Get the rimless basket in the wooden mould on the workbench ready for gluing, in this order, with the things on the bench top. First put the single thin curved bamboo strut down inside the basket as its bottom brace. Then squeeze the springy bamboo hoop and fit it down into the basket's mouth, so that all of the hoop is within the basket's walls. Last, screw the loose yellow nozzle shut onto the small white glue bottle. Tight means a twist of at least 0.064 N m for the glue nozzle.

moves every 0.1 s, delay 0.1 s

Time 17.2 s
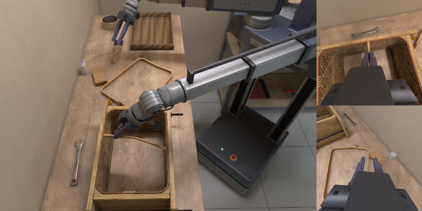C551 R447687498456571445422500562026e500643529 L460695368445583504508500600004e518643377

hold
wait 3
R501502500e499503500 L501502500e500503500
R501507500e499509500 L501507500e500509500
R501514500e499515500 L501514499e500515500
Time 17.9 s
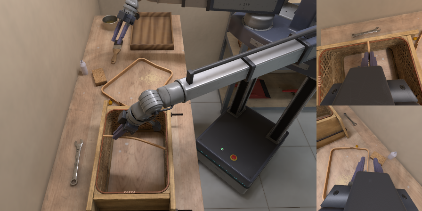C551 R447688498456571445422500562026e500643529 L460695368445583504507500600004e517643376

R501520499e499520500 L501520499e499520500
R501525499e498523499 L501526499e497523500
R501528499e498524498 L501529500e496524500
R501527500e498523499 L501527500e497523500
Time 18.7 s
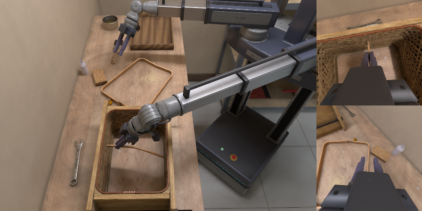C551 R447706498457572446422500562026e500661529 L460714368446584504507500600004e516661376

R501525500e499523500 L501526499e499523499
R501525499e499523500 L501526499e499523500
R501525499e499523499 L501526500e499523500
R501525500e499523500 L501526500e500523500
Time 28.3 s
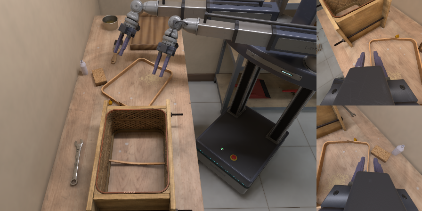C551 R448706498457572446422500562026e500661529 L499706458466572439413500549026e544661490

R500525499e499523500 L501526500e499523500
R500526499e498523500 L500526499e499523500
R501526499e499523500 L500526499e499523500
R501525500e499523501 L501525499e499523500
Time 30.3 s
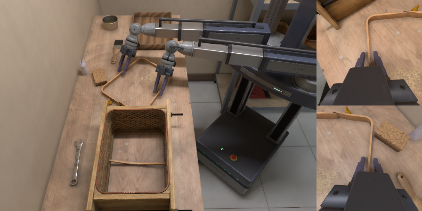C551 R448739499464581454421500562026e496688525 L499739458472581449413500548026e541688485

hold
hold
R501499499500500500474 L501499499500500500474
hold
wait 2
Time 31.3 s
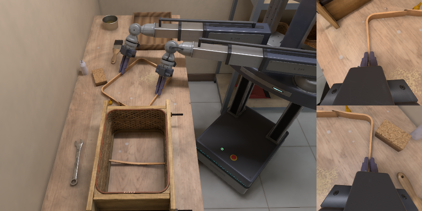C551 R448739499465582455421500562005e495688525 L499739458472582450413500549006e541688485

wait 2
R500497500 L500497500
R500493500e500494500 L500493500e499494500
R501487500e500489500 L501487500e500489500
R501481499e500482500 L501481499e500482500
R501475499e501479501 L501476499e500479501
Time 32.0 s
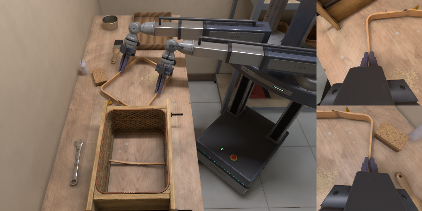C551 R448736499465582455421500562005e495685525 L499736459472582450413500549006e541685485

R501470499e502477502 L501471499e501477502
R501469500e502477503 L501470500e501477503
R501470500e502477502 L501470500e501477503
R501470499e501477501 L500471499e500477502
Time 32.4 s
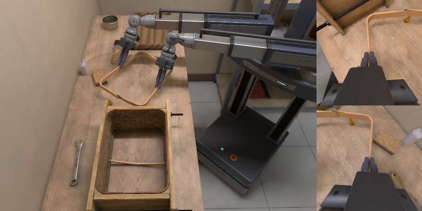C551 R448726499464581454421500562005e496676525 L499726459471581449413500549006e542676485

R501471499e500477500 L500472499e500477501
R501472499e500477500 L501472499e499477500
R500471499e500477500 L501471499e500477501
R501472499e500477500 L501472499e500477501
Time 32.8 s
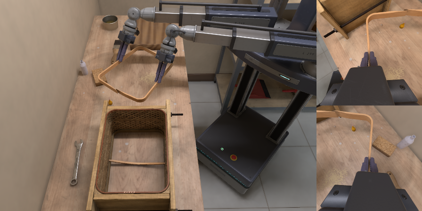C551 R448716499464581454421500562005e496666525 L499716459471581449413500549006e542666485

R501471500e500477501 L501472499e500477501
R501471500e501477501 L501472499e500477501
R501471499e500477501 L501471499e499477501
R501471499e500477500 L501472500e499477501
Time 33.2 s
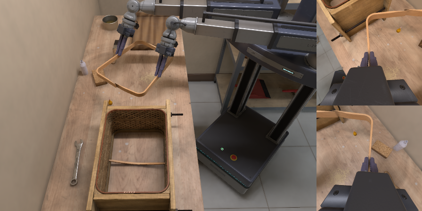C551 R448706499464581454421500562005e496656525 L499706459471581449413500549006e542656485

R501472499e500477500 L500472500e499477501
R500473500e499477500 L500473499e499477500
R501476499e498477498 L501477499e498477498
R501482499e498481498 L501482499e498481497
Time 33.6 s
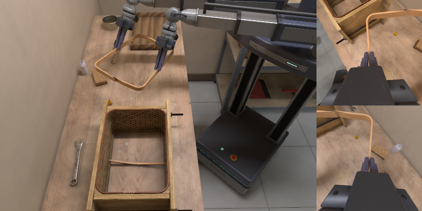C551 R448696499464581454421500562005e496646525 L499696459472581449413500549006e541646485

R501489499e499490499 L501490499e499490499
hold
hold
hold
hold
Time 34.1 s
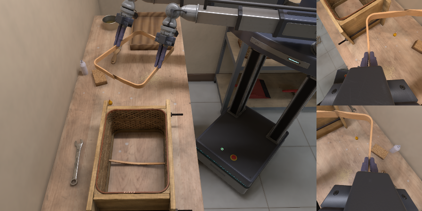C551 R448693499465582455421500562005e495641525 L499693458472582450413500549006e541641485

R501498492500499500500 L501499494501499500500
R500498483500497500500 L502499487501498500500
R499499466500495500500 L503499475501496500500
R499499452500492500500 L504499465501495500500
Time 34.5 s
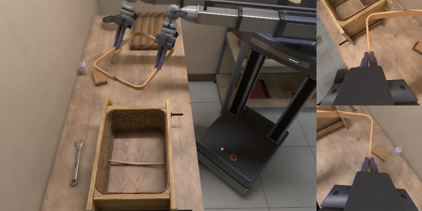C551 R448693494466582454420500560005e495641522 L499693455473582450412500547006e541641483

R500499444500491500500 L504499459501494500500
R500498444500491500500 L503499459500495500500
R500498444500491500500 L503498459500495500500
R500498445500492500500 L503498459500494500500
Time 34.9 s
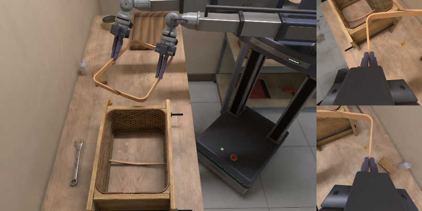C551 R447693472472582451413500550005e491641507 L501693439477582448409500541006e540641471

R501498445500492500500 L503499459500495500500
R502498445500491500500 L503499460500495500500
R502498444500491500500 L503499460500494500500
R502498444500491500500 L503499459500494500500
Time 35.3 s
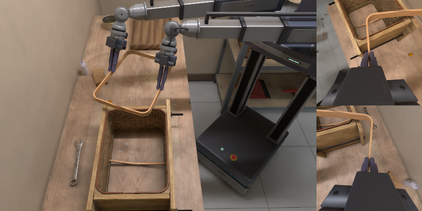C551 R447693449478583448408500539005e486641489 L502693422481583447406500534006e539641457

R502499445500491500500 L502499459500495500500
R503498445500491500500 L502499460500495500500
R504498446500491500500 L502499460500495500500
R504498445500491500500 L503499459500495500500
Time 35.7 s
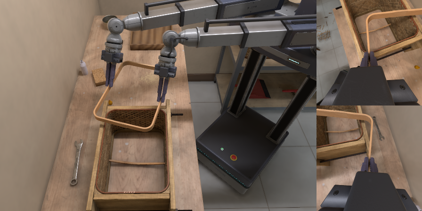C551 R447693427484583446404500528005e482641471 L502693406485583446404500526006e537641444

R504499445500491500500 L503499460501495500500
R505498444500491500500 L502499460500494500500
R505498445500491500500 L501499460500495500500
R505498445500491500500 L501498459500495501500
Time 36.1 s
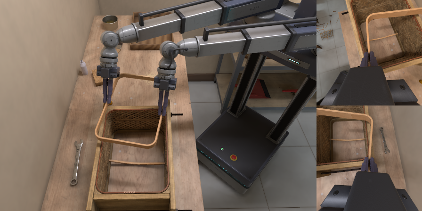C551 R448693404490583445401500517005e478641451 L503693389490583445402500519006e535641430

R504498446500491500500 L502499460500494501500
R504498445500491500500 L503499459500494501500
R504499445500492499500 L504499459500493500500
R504498446500492499500 L504499460500493500500
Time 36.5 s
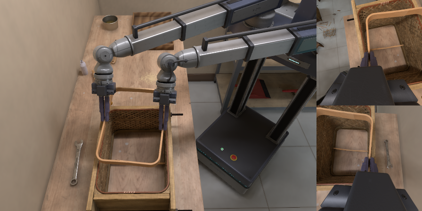C551 R449694382497583445400500505005e473641431 L504694372494583445401500510006e532641415

R504498454500493500500 L503498466500494500500
R504498464500495500500 L502498473500496500500
R504498477500496500500 L501498482500497501500
R503498486 L501498490
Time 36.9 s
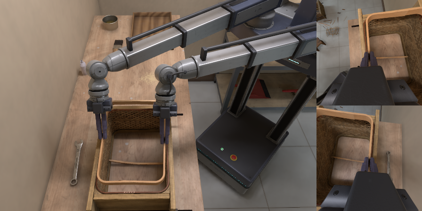C551 R449694364501584445400500498005e470641414 L505694359499584445400500502006e530641402

L500498496
R502498499 L499498499500500500500
L499498501
hold
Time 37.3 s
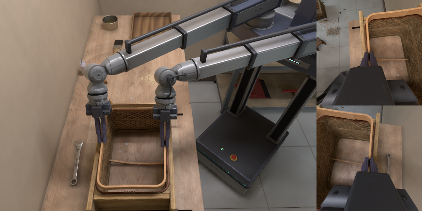C551 R449694361502584445400500496005e469641410 L506694357500584445400500501006e529641400

hold
R503498502 L500498502
R503498503 L500498503
R502497504
hold
L500498502
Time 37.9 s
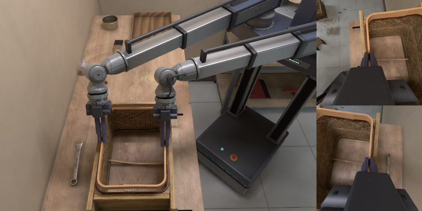C551 R449694361502584445400500497005e469641410 L506694357500584445400500501006e529641400

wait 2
R503499502
R503503502e500505502 L499503502e500505502
R502510502e500512502 L499510501e500512502
R502514502e500517502 L499514501e500517502
R502511502e500514502 L500512501e500514502
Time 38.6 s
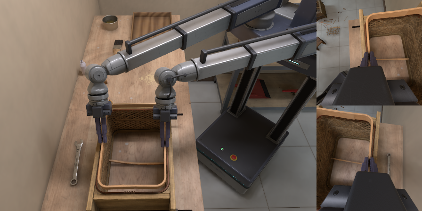C551 R450696362502584445400500496005e469643410 L506696357500584445400500501006e529643400

hold
hold
hold
R502498502
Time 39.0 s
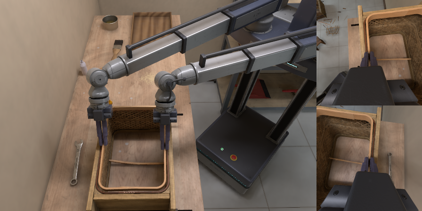C551 R450699362502584445400500497005e469646410 L506699357500584445400500501006e530646400

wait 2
R502498501499500500500
L501498501
R501498501 L501498501500499501500
R500498501500501500500 L501498501
R500498500 L501498500
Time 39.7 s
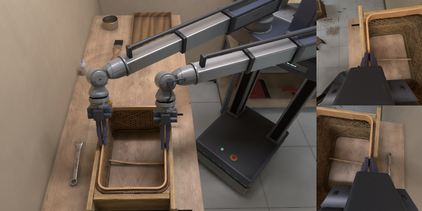C551 R449699361501583445400500497005e469646410 L506699357500584445400500500006e530646400

R501498499 L501498498
R502498499
hold
hold
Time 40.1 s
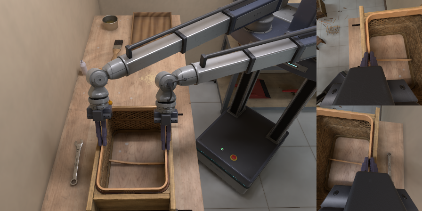C551 R449699361501584445400500498005e469646410 L506699357500584445400500499006e530646399

L500499499499500500500
L500498499
R502497500498500500500
L500497499498500501500
hold
R502496500498499500500 L500496499
hold
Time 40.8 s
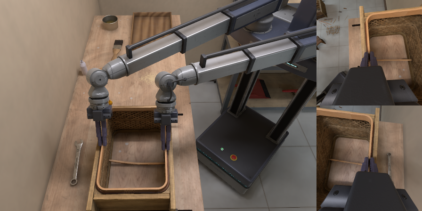C551 R449699361501583445400500498005e469646410 L506699356500583445400500499006e530646400

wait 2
R502498500 L500498499
R502502499e500506502 L500502499e499506502
R502506499e500509501 L500505499e499509502
R502506499e500508500 L500506499e499508501
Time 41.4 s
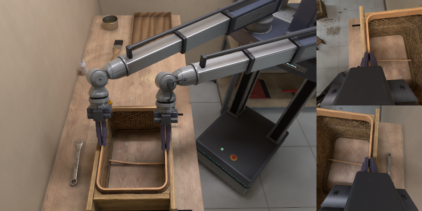C551 R449699361501582443400500498005e469647410 L506700357500583444400500499006e530647400

hold
L500499499
hold
hold
R502499499501500500535 L500499499500500500535
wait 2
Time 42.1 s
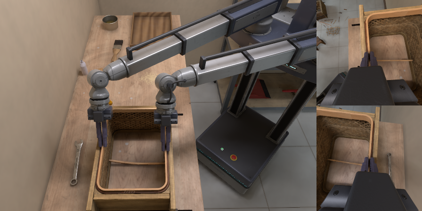C551 R449701361500582443400499499005e469649411 L506701357500583444400500499006e530649400

hold
hold
hold
hold
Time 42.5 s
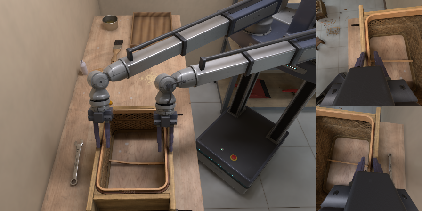C551 R449701360501582443400500498029e470649410 L506701356500583444400500499033e530649400

hold
R501498501
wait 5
R501497500499500500500 L502497500499500500500
R501494500497500500500 L501493500496500500500
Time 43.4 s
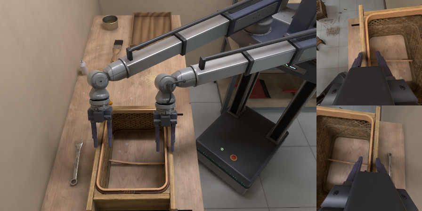C551 R449701361501582443400500498040e470649410 L506701356500583444400500499041e530649400

R501490501494500500500 L501488501492501500500
R502483502489500500500 L499482500488501501500
R503479505487499500500 L496478497486503501500
R509482514489499500500 L488483488490509501500
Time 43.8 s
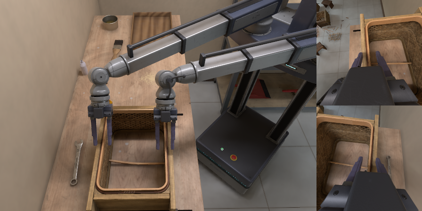C551 R449697361501576435400500498040e470649414 L506696356499575434400499500041e530649404

R517488523493500500500 L480491480495515500500
R523493530 L475496474498518500500
R524497533 L474498475500518500500
R525498534 L475498476500518500500
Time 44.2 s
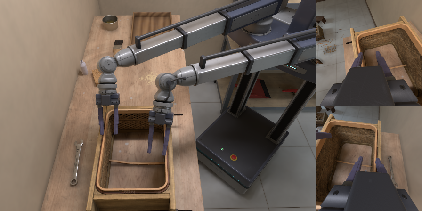C551 R456693371501570428400500498040e476649427 L497693348485570430402500521041e530649401

R525499535 L475498476500518501500
R525499535 L475498477500518501500
R525499536 L475498476500519500500
R525498535 L475498477500519500500
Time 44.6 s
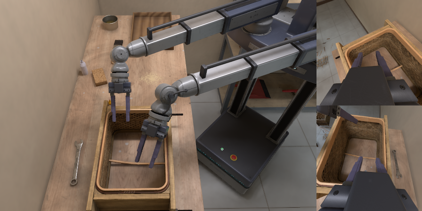C551 R466693385501570428400500498040e486649440 L486693338468570436411500545041e530649390

R525499535 L475498476500518501500
R523501531502500500500 L476499477501518500500
R519505526504500500500 L478502479502517499500
R512512517509500500500 L483509484505513495500
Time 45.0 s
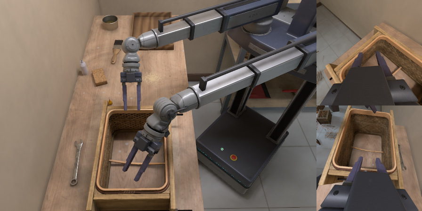C551 R475694399501571429400500498040e496649453 L476693328453570447425500566041e528649375

R506517507513499500500 L490516491509507492500
R502517501513499500500 L496517496509503490500
R501512500510500501500 L500514499508501491500
R501507500507500500500 L501509501506500494500
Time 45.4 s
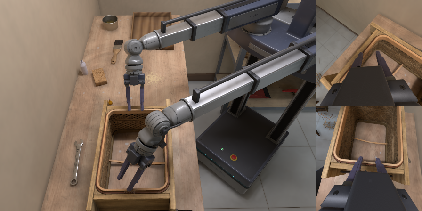C551 R477700402501581441400500497040e499649451 L471700325456580459432500573041e521649363

R501503500504500500500 L501504501504500497500
R501501500
hold
L501499500
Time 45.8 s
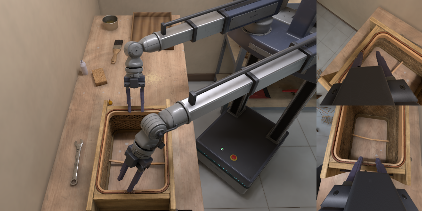C551 R477702402501584445400500498040e499649448 L472702325460584463432499573041e518649360

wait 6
R500494501497500500522 L501496500498500501540
R499490503493501500500 L502493500497500503500
R492487514491506500500 L504488502495500506500
R483488526492511500500 L509486504493501508500
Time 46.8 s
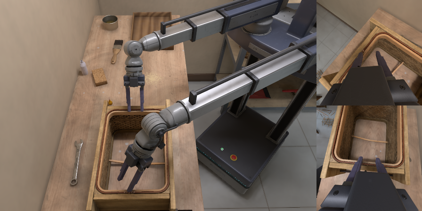C551 R477700402501581442400500498040e499649450 L472701325459582461432500573041e519649362

R474492536495515500500 L518488508
R470497542499517500500 L527493511497501503500
R468500545501519500500 L532496513499501501500
R467501546502520500500 L533498514500502500500
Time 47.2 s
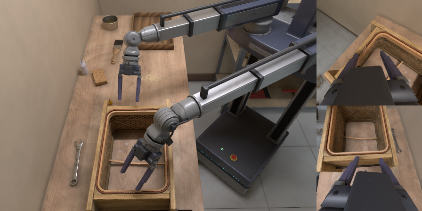C551 R467697415490577437401500517062e497649464 L478697327452576457433500574073e529649367

R467501546502519500500 L534499513500502500500
R468501545501519499500 L533499513500502500500
R467501546501519499500 L534499513
R468501546502519500500 L533499514500502500500
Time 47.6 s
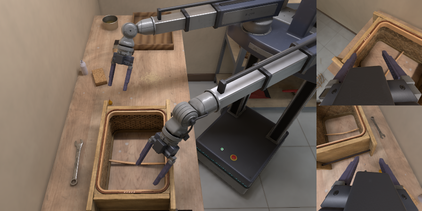C551 R453698434474578444410501543062e494649476 L491697333451576458435500576080e544649372

R468501547502519500500 L534499514
R469501546501519499500 L533499513500502500500
R469501547501519499500 L533499513
R469501546502519499500 L533499514500502500500
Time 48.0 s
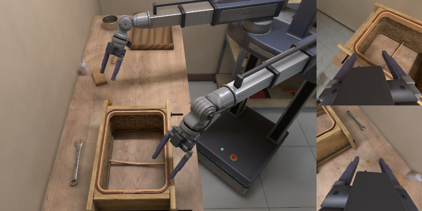C551 R440699453461580454425501566062e489649487 L505697339450576459437500577080e557649378

R469501546502519499500 L533499514
R469501547501519499500 L534499513500502500500
R469501547501519499500 L534500513
R470502547501519498500 L534500513500502500500
